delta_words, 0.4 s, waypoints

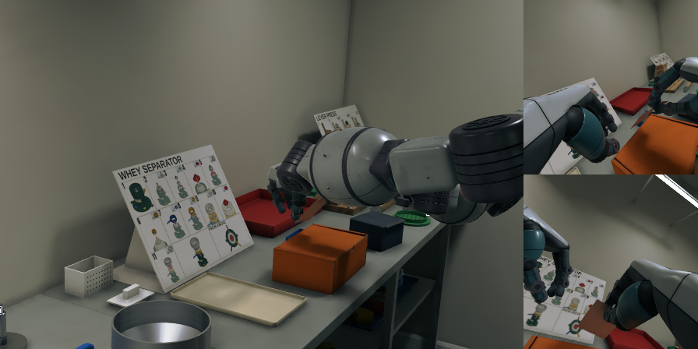R 192 441 1663, -71 62 34, -44 -77 46, 0, tips 22 50 153, 29 66 154, 6 68 154. L 92 453 1571, 14 87 47, 48 35 -80, 14, tips 22 -41 153, 30 -75 155, 6 -76 155. Base. Camera 645, 1 23 97, 100 -5 0

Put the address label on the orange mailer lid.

R left 2 down 12 near 4 tipaway 0t499506498i500496499m500498499 L up 1 open 1t500499500i500499500m500501500 B500501500
